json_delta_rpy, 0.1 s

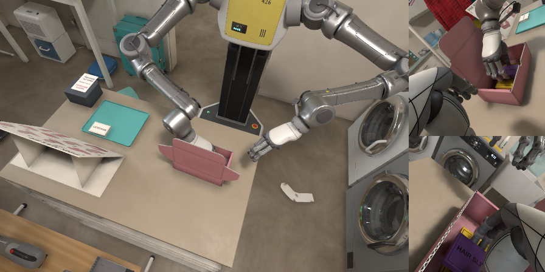R 642 -16 39, 5 3 -100, 4 100 3, 47, tips 12 14 134, 25 76 136, 7 77 135, -11 77 131. L 581 203 153, 9 -11 -99, -67 73 -14, 104, tips 9 10 133, 25 -112 135, 6 -113 135, -11 -113 132. Base. Camera 1080 91 896, -53 -14 -84, -32 94 5

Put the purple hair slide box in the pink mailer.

{"right": {"position": {"x": -0.5, "y": 0.9, "z": -1.4}, "grip": 0.31, "thumb": {"thumb_x": 1.0, "thumb_y": -8.0, "thumb_z": 1.0}, "index": {"index_x": -0.1, "index_y": 4.3, "index_z": 0.9}, "middle": {"middle_x": 0.1, "middle_y": 1.9, "middle_z": 0.0}, "ring": {"ring_x": 0.0, "ring_y": 0.9, "ring_z": 1.0}}}
